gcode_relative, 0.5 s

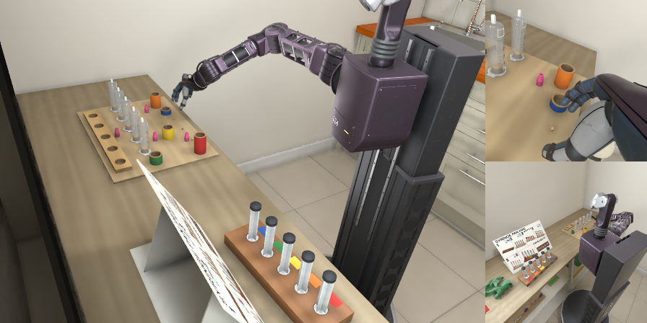R 491 -518 94, 40 3 -92, 19 -98 5, 52, tips 13 7 104, 20 71 105, 5 72 105, -8 34 55, -18 33 50. Base. Camera 678 835 765, -26 -78 -56, -96 28 6

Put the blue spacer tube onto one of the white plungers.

G91 G1 X10.7 Y-78.7 Z-10.1 A3.1 B-1.3 C-13.4 S51.7
